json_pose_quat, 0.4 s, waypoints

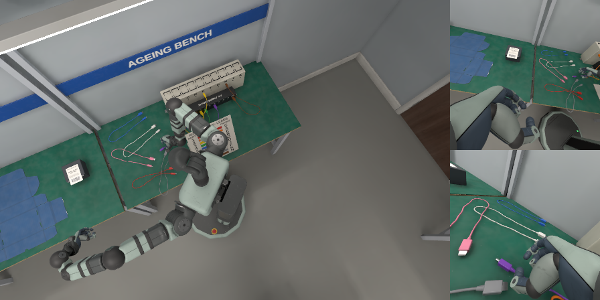R 449 -178 836, 20 39 -90, 89 -45 0, 10, tips 14 23 91, 14 55 91, 6 37 62, -8 34 56. L 448 423 1145, -54 -60 -59, -81 18 56, 10, tips 14 -23 90, 15 -56 91, 5 -37 62, -9 -34 55. Base. Camera -112 181 2523, 10 -28 -95, -91 -40 2
{"right": {"position": [0.449, -0.178, 0.836], "rotation": [0.117, -0.831, -0.509, -0.193], "gripper": 0.010, "thumb": [0.014, 0.023, 0.091], "index": [0.014, 0.055, 0.091], "middle": [0.006, 0.037, 0.062], "ring": [-0.008, 0.034, 0.056]}, "left": {"position": [0.448, 0.423, 1.145], "rotation": [0.451, 0.641, -0.621, 0.013], "gripper": 0.010, "thumb": [0.014, -0.023, 0.090], "index": [0.015, -0.056, 0.091], "middle": [0.005, -0.037, 0.062], "ring": [-0.009, -0.034, 0.055]}, "base": [0.000, 0.000, 0.000]}

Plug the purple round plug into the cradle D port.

{"right": {"position": [0.450, -0.180, 0.836], "rotation": [0.122, -0.829, -0.510, -0.193], "gripper": 0.011, "thumb": [0.014, 0.022, 0.091], "index": [0.015, 0.055, 0.092], "middle": [0.006, 0.036, 0.062]}, "left": {"gripper": 0.011, "index": [0.014, -0.056, 0.091]}}
